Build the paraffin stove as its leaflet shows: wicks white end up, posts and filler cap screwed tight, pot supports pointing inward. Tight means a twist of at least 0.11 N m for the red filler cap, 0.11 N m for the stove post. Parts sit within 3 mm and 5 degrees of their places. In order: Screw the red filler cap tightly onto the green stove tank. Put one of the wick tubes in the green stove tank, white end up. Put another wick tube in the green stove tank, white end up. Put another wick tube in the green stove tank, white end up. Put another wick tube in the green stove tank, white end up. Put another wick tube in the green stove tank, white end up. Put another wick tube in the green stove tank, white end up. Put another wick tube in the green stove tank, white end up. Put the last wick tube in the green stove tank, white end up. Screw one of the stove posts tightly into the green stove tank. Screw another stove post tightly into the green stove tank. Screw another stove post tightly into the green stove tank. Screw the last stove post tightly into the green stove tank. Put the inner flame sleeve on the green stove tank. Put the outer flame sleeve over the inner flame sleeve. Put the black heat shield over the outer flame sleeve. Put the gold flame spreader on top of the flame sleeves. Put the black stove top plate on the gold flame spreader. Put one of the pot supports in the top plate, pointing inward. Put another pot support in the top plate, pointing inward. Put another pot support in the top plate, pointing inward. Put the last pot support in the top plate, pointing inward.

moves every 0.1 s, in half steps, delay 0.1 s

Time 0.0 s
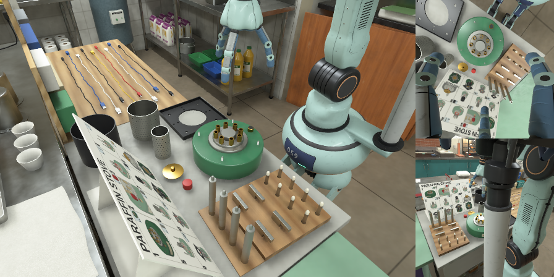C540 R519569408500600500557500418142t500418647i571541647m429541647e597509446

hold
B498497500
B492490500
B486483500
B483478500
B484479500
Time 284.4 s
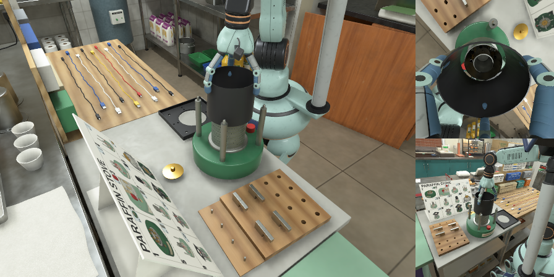C540 R516589414496600497413498550128t500427647i562536647m438536647e549510496

R500558500
R500556500
R502552502
R502548502
R500538500
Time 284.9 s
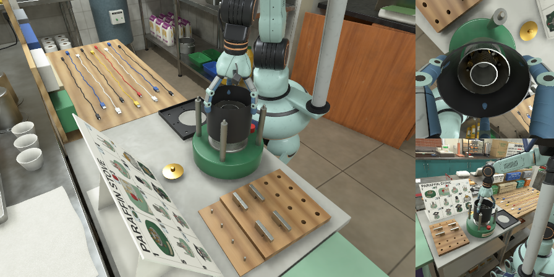C540 R517605414496600497413498550128t500427647i562536647m438536647e547511492

R498526500
R500512500
hold
hold
R500500502
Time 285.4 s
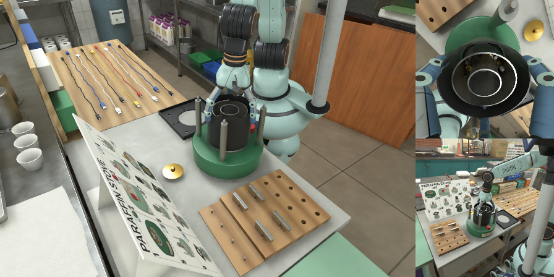C540 R517610414496600496413498550128t500427647i562536647m438536647e547511490

hold
hold
R500502500
R500508498
R500510500i472479502m527480502
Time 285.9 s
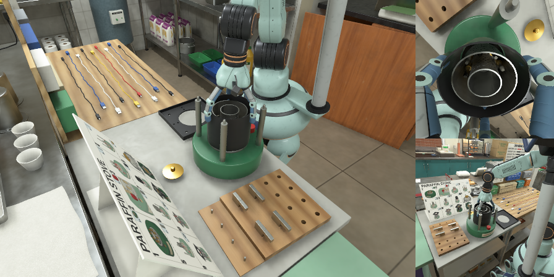C540 R517610414496600496413498550128t500427647i562536647m438536647e547511490

R500508500
R500508500
R500508500
R500506500
hold
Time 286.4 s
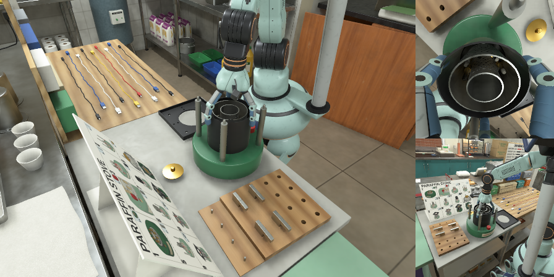C540 R517613414496600497413498550128t500427647i562536647m438535647e546512489

R500498500
hold
R500500500
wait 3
R500498500t501517502i477483502m522484502
Rt500506501i491493502m508494502
Rt500499500i501500500m499500500
R500494500t500497500i503502500m498502500
R500488500t500496500i504502500m496502500
R500478500t500494501i507504500m493505500
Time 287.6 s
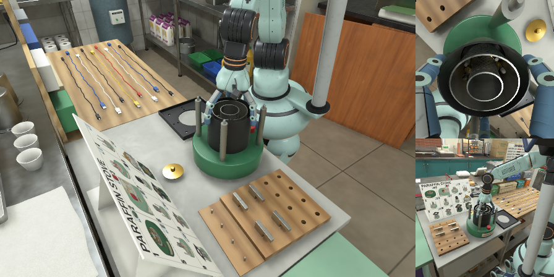C540 R517612414496600496413498550135t500424646i565537647m436537647e546512489

R500454500t500495500
R498430500i503502500
R490404495
R481388491t500505500i494497500m505497500
R461400479502500498500t500513500i489494500m511494500
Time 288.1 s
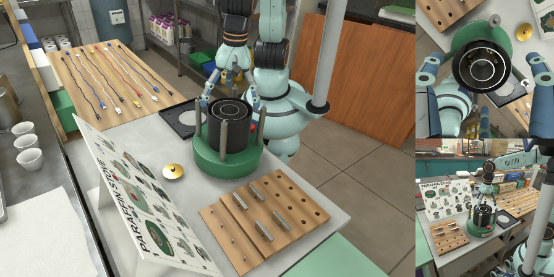C540 R515593414496600496413498549142t500418646i571541646m429541647e548511494

R440430470t500512500i490494500
R417482458502500498500t500509500i490494500m508495499
R405530453502500498500t500506500i490494500m509495500
R403566453t500505500i490494500m509494500
R413584458502500500500t500505500i490494500m510494500
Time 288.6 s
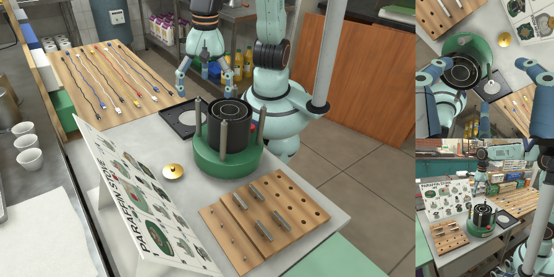C540 R493588403498600498413500549109t500435647i552530647m446531647e539516478

R422598464502500500500t500506500i490494500m509494500
R434608469502500500500t500508500i490494500m510495500
R446616474t500508500i490494500m510494500
R457620479500502500500t500509500i490494500m510494500
R469620486t500509500i489494500m510494500
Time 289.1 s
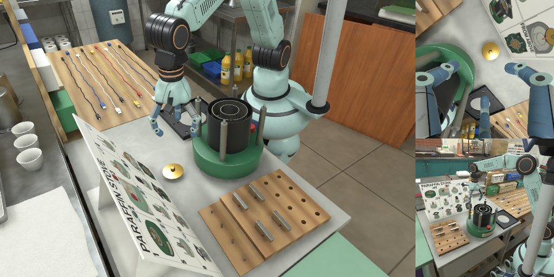C540 R478613396499600500413500549082t500445647i539522647m459523647e527525465

R479614490500500500500t500508500i489494500m511494500
R488594495t500511500i489494500m511494500
R496570498t500512500i489494500m511494500
R500546500t500512500i495497500m511494500
R500528500t500513500i495497500m505497500
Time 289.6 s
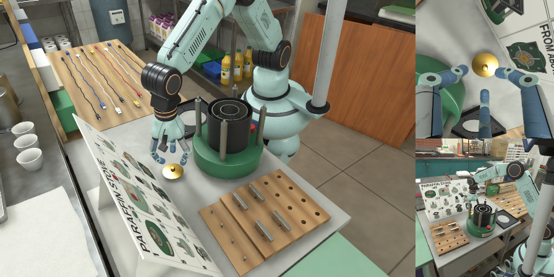C540 R474638394500600500413500550044t500464647i523513647m477514647e519535455

R500512500t500513500i496498500m504497500
Rt500503499i496498499m504497499
Rt500507497i488493495m512493495
Rt500504499i496498498m504498498
R500502500t500511497i490494495m509495495
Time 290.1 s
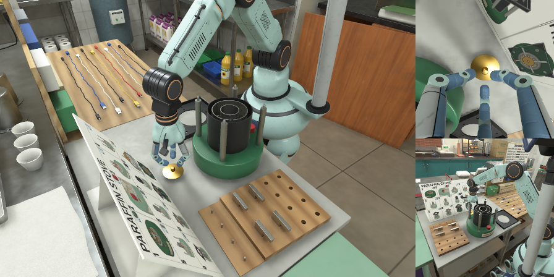C540 R474640394500600500413500550022t500475645i514508645m486508645e519536455

R500510500t500514495i487492492m513493492
R498520498t500498501i503502502m497502502
R498526498t500494504i511506506m489506506
R500526500t500496504i509506506m491505506
R500522500t500501500i499500500m501500500
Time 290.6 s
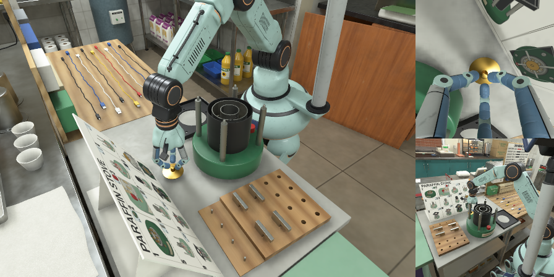C540 R473644393500600500413500550021t500479646i515508645m485508646e518537454

R500516500t500502500i500500501m500500501
R500508500
R500504500i502501501m498501501
hold
Rt500505500i495497500m505497500
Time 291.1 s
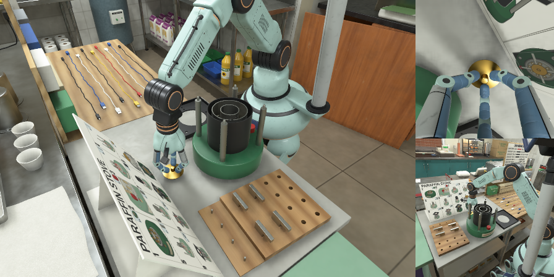C540 R473647393500600500413500550021t500481646i516509647m484509647e517539453

Ri495497500
Rt500505500i495497500m505497500
Rt500505500i495497499m505497499
Rt500501500i499499499m502499499
Rt500505497i492495495m508495495
R500500500t500511494i485491491m515491491
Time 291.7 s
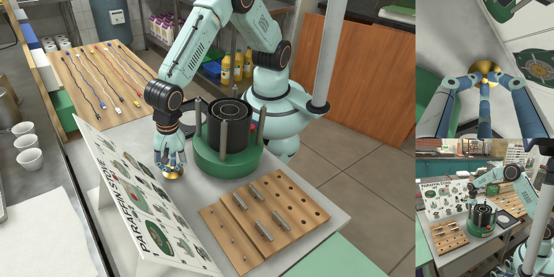C540 R473647393500600500413500550011t500487647i511507647m489506647e517539453

Rt500515491i481489487m519489487
hold
Rt500514492i482490488m518490488
hold
hold
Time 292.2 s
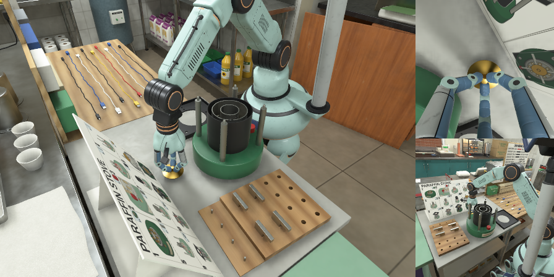C540 R473647393500600500413500550008t500488646i510506646m490506646e517539453

R500492500
R500480500
R500452500
R502424500
R508396505
R516376507
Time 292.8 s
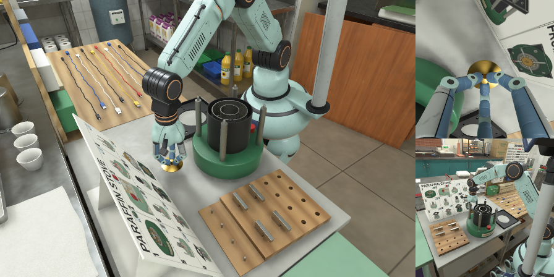C540 R473637393500600500413500550008t500488646i510506646m490506646e519535456

R527368512
R541374519
R560384528
R578398537
R595418547
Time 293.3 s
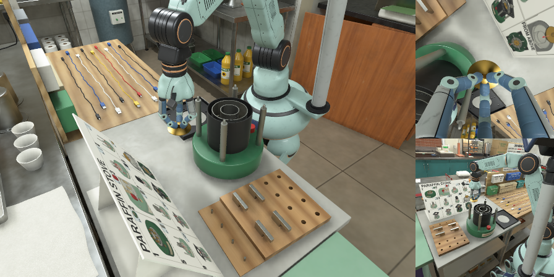C540 R483604398499600500413500550008t500488646i510506646m490506646e530522468

R607440554
R609470554
R605494551
R578522538
R546542523
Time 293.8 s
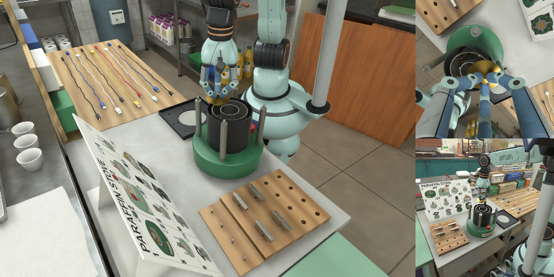C540 R510591411499600499413499550008t500488646i510506646m490506646e546512489

R519540509
R506528502
hold
R500504500
Ri483489489
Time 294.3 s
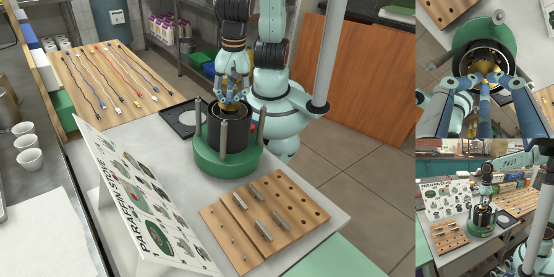C540 R516599414500600500413500550008t500488646i510506646m490506646e547511491

hold
hold
R502502500
R502506500
R502510500
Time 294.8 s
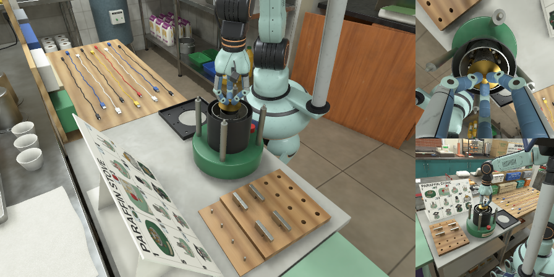C540 R516599414500600500413500550008t500488646i510506646m490506646e547511491

R500510500
R500510500
R500510500
R500510500
R500510500
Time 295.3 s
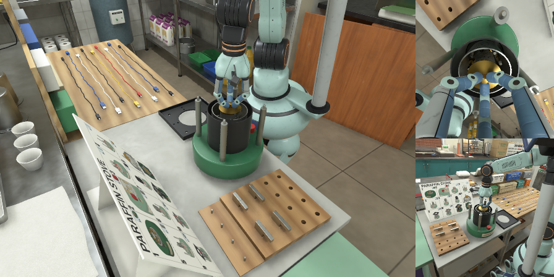C540 R517602414500600500413500550008t500488646i510506646m490506646e547511490

hold
Rm517489489
R500500500
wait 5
Rt500509496i489493494m511493494
R500498500t500501499i498499499m502499499
Rt500498500i501501500m499501500
R500496500t500497500i503502500m497502500
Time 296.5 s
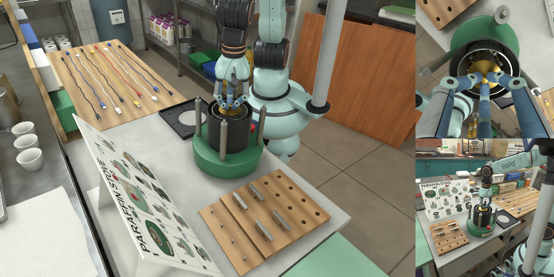C540 R517603414500600500413500550010t500486646i511506647m489506647e547511490

R500488500t500494500i506504500m493504500
R500478502t500493500i507504500m493504500
R497460512500496500500t500496500i505503500m495503500
R490446529500490500500
R478456563500478498500
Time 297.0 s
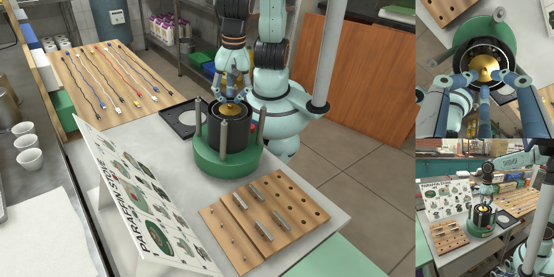C540 R516596416500600500412500548026t500479646i518510646m482510647e547511493

R465476596500466498500t500494500i506503500m494503500
R460498613502458498500t500482500i516509500m484509500
R460516615502452498500t500471500i525514500m475515500
R460532615502448498500t500465500i531518500m469518500
R460544613502446498500t500463500i533519500m467519500
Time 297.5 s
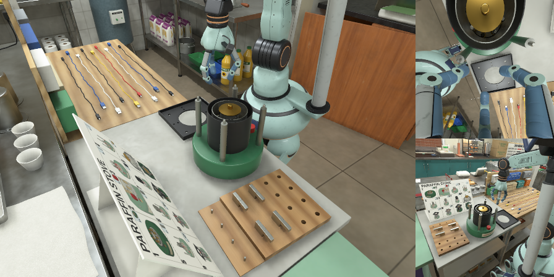C540 R507594443502600500401502514070t500456647i537521647m463521647e558509507

R460560608502444498500t500470500i529517499m471517499
R465574600502444498500t500483500
R470590584502446498500t500493500i509505499
R475604570502450498500t500495500
R483608549502456498500t500496499
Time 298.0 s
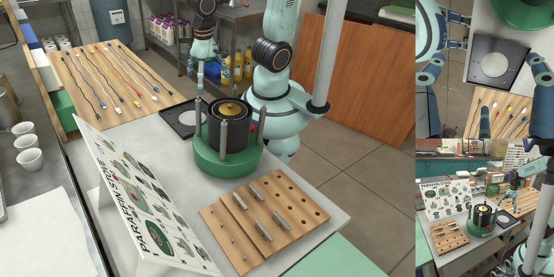C540 R497613469504600501407504464142t500420647i571541646m430541646e564509503

R488608533502464500500t500499499
R493590520502478500500t500501500
R497566510500488500500
R502544504
R502526502
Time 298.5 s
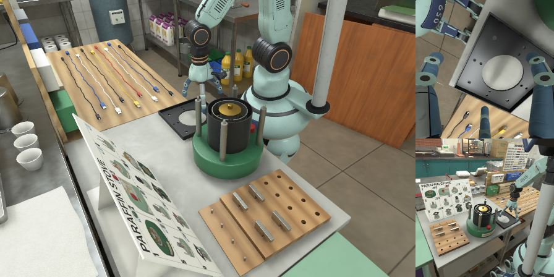C540 R495637475505600503418506443142t500418647i571541647m429541646e548511495

R500512500
R500504500
hold
R500500500
Rm499500500
Rt500495497i504502498m495502498
